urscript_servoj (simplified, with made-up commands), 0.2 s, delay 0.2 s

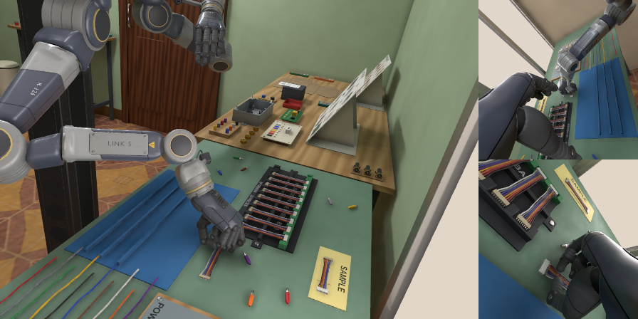R joints 92 48 -110 107 12 -62 37, 435 -344 0, -2 -20 -98, 99 -14 1, 3, tips 18 33 106, 19 58 108, 7 44 65, -11 43 57, -22 42 52. L joints 40 67 -48 131 95 -84 4, 289 22 317, 4 -25 -97, -17 95 -26, 96, tips 15 12 123, 21 -106 124, 4 -106 125, -13 -107 122, -28 -104 102. Torso joints 582. Base. Camera 487 -895 490, -6 90 -44, 98 12 12
right: servoj([1.5975, 0.8336, -1.9223, 1.8655, 0.2175, -1.0898, 0.6486])
right: rq_move(247)
right: set_thumb([0.018, 0.033, 0.106])
right: set_index([0.019, 0.058, 0.108])
right: set_middle([0.007, 0.044, 0.065])
right: set_ring([-0.011, 0.043, 0.057])
right: set_little([-0.022, 0.042, 0.052])
left: servoj([0.7017, 1.1726, -0.8329, 2.2815, 1.6586, -1.4742, 0.0664])
left: rq_move(0)
left: set_thumb([0.015, 0.012, 0.123])
left: set_index([0.021, -0.106, 0.124])
left: set_middle([0.004, -0.106, 0.125])
left: set_ring([-0.013, -0.107, 0.122])
left: set_little([-0.028, -0.104, 0.102])
set_torso([0.582])
set_base([0.000, 0.000, 0.0000])

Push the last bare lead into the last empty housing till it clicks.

right: servoj([1.5903, 0.8317, -1.9243, 1.8663, 0.2100, -1.0978, 0.6615])
right: rq_move(255)
right: set_thumb([0.018, 0.036, 0.105])
right: set_index([0.019, 0.053, 0.105])
right: set_ring([-0.010, 0.043, 0.057])
right: set_little([-0.021, 0.042, 0.052])
